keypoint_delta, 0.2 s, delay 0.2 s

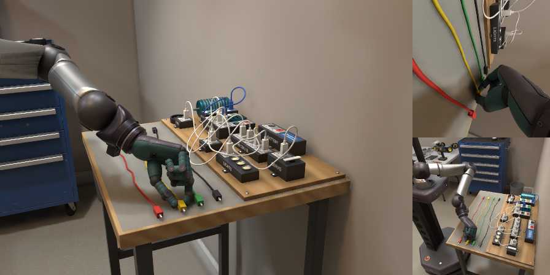R -58 358 642, 28 68 -68, 93 -1 37, 0, tips 15 38 123, 16 59 124, 7 44 67, -10 40 59, -21 40 54. Base. Camera 1190, -1 34 94, 100 2 0

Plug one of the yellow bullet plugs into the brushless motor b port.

R500479508497503503497503503t502517493i503481493m500501496r500502497l500501498 B500500500
